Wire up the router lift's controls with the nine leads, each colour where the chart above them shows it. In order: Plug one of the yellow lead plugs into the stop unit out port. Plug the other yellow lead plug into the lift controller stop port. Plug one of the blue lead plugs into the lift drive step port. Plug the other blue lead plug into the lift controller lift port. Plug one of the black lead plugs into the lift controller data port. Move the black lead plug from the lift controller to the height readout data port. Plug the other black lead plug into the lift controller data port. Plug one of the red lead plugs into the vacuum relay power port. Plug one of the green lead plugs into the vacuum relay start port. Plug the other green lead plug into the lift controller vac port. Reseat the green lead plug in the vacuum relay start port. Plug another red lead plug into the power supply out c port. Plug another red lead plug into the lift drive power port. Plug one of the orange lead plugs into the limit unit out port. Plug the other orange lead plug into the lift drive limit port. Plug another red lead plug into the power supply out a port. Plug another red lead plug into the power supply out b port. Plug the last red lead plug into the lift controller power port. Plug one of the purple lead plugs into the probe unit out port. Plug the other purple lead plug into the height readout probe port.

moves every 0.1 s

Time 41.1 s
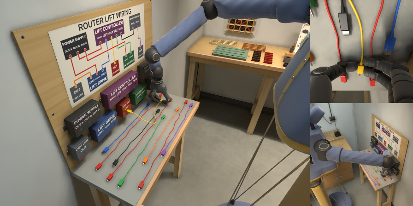C536 R512693518511598519414500551012t500479659i515513659m485516660e582553549

Ri500496501
Ri500496501
Ri500496501
Ri500496501
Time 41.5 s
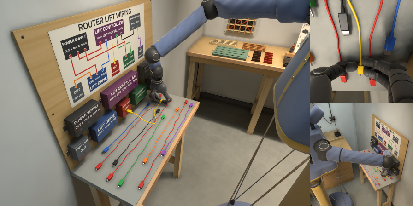C536 R512693518511598519414500552011t500479659i515509660m485516660e582553549

Rt500502500i500500501m500499500
Rt500512495i500494497m500492496
Rt500521488i500486491m500484491
Rt500527482i500480487m500478487
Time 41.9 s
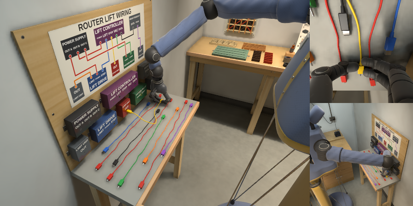C536 R512693518511598519414500551006t500483658i515509659m485515659e582553549

hold
Ri500479487
R502500500t500525482m500478487
hold
